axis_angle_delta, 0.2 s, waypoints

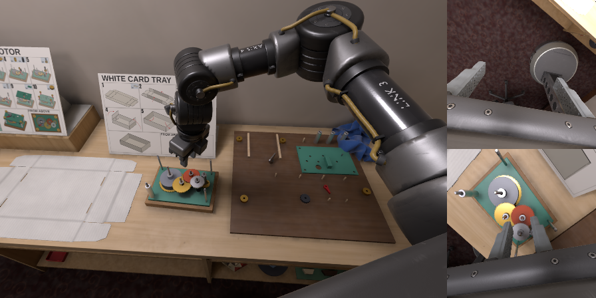R 539 -41 161, 16 14 -98, 65 -76 0, 29. L 296 458 312, 0 0 -100, 0 -100 0, 110. Base. Head -17 48. Camera 126 -24 651, 64 -19 -75, -29 -96 0

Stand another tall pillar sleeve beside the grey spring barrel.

right position: 0.7 -6.5 0.1; rotation: -0.17 0.33 -0.93 1.3
left position: 0.0 0.1 -0.1
base: 0.0 0.0 0.0
